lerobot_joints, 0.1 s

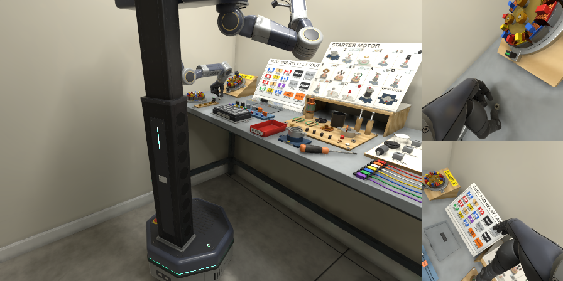R joints 73 77 -49 103 70 -98 17, 462 -373 1237, 0 0 -100, 100 0 0, 96, tips 15 -12 123, 21 106 124, 4 106 125, -13 107 122, -28 104 102. L joints -27 36 8 53 -41 -82 80, 581 111 876, -1 0 -100, -56 -83 1, 11, tips 17 -29 106, 18 -65 108, 6 -43 74, -10 -41 65, -21 -39 59. Torso joints 700. Base. Camera -860 -659 1267, 79 46 -40, 50 -87 -1
{"right_j1.pos": 72.7, "right_j2.pos": 77.0, "right_j3.pos": -48.6, "right_j4.pos": 103.0, "right_j5.pos": 70.4, "right_j6.pos": -97.8, "right_j7.pos": 17.0, "right_grip.pos": 100, "right_thumb_x.pos": 15.0, "right_thumb_y.pos": -12.0, "right_thumb_z.pos": 123.1, "right_index_x.pos": 21.1, "right_index_y.pos": 105.6, "right_index_z.pos": 124.2, "right_middle_x.pos": 4.0, "right_middle_y.pos": 106.3, "right_middle_z.pos": 125.3, "right_ring_x.pos": -12.5, "right_ring_y.pos": 106.7, "right_ring_z.pos": 121.6, "right_little_x.pos": -28.1, "right_little_y.pos": 104.4, "right_little_z.pos": 102.2, "left_j1.pos": -27.1, "left_j2.pos": 36.5, "left_j3.pos": 7.6, "left_j4.pos": 53.3, "left_j5.pos": -40.5, "left_j6.pos": -82.1, "left_j7.pos": 79.9, "left_grip.pos": 11, "left_thumb_x.pos": 17.3, "left_thumb_y.pos": -28.8, "left_thumb_z.pos": 106.3, "left_index_x.pos": 17.9, "left_index_y.pos": -65.3, "left_index_z.pos": 107.9, "left_middle_x.pos": 6.4, "left_middle_y.pos": -43.4, "left_middle_z.pos": 74.1, "left_ring_x.pos": -10.2, "left_ring_y.pos": -40.8, "left_ring_z.pos": 65.4, "left_little_x.pos": -21.3, "left_little_y.pos": -39.2, "left_little_z.pos": 59.3, "t1.pos": 700.4, "forward.pos": 0.0, "left.pos": 0.0, "turn_left.pos": 0.0}

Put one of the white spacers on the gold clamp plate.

{"right_j1.pos": 72.7, "right_j2.pos": 77.0, "right_j3.pos": -48.6, "right_j4.pos": 102.9, "right_j5.pos": 70.4, "right_j6.pos": -97.7, "right_j7.pos": 16.9, "right_grip.pos": 100, "right_thumb_x.pos": 14.9, "right_thumb_y.pos": -12.0, "right_thumb_z.pos": 123.1, "right_index_x.pos": 21.1, "right_index_y.pos": 105.6, "right_index_z.pos": 124.2, "right_middle_x.pos": 3.9, "right_middle_y.pos": 106.3, "right_middle_z.pos": 125.3, "right_ring_x.pos": -12.6, "right_ring_y.pos": 106.7, "right_ring_z.pos": 121.6, "right_little_x.pos": -28.1, "right_little_y.pos": 104.3, "right_little_z.pos": 102.2, "left_j1.pos": -25.5, "left_j2.pos": 31.8, "left_j3.pos": 6.3, "left_j4.pos": 58.6, "left_j5.pos": -37.5, "left_j6.pos": -75.3, "left_j7.pos": 69.4, "left_grip.pos": 11, "left_thumb_x.pos": 17.2, "left_thumb_y.pos": -28.7, "left_thumb_z.pos": 106.2, "left_index_x.pos": 17.9, "left_index_y.pos": -65.3, "left_index_z.pos": 108.0, "left_middle_x.pos": 6.4, "left_middle_y.pos": -43.4, "left_middle_z.pos": 74.2, "left_ring_x.pos": -10.2, "left_ring_y.pos": -40.8, "left_ring_z.pos": 65.6, "left_little_x.pos": -21.0, "left_little_y.pos": -39.1, "left_little_z.pos": 59.3, "t1.pos": 700.4, "forward.pos": 0.1, "left.pos": 0.1, "turn_left.pos": 0.0}
